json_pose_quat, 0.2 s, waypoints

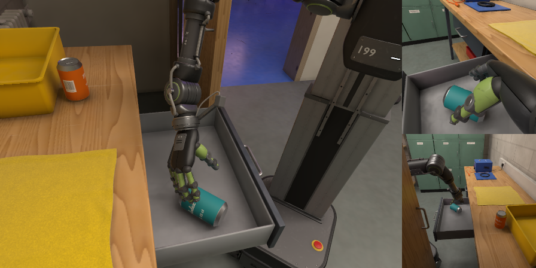R 439 -236 797, -12 58 -81, 99 2 -13, 83, tips 16 -2 114, 25 98 110, 6 102 114, -12 102 110, -29 95 92. Camera 790 -69 1284, -66 -35 -66, -52 85 7
{"arm": {"position": [0.439, -0.236, 0.797], "rotation": [0.262, -0.678, -0.666, -0.170], "gripper": 0.083, "thumb": [0.016, -0.002, 0.114], "index": [0.025, 0.098, 0.110], "middle": [0.006, 0.102, 0.114], "ring": [-0.012, 0.102, 0.110], "little": [-0.029, 0.095, 0.092]}}

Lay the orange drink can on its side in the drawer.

{"arm": {"position": [0.424, -0.242, 0.817], "rotation": [0.341, -0.678, -0.629, -0.168], "index": [0.025, 0.100, 0.109], "ring": [-0.011, 0.102, 0.110], "little": [-0.029, 0.097, 0.091]}}
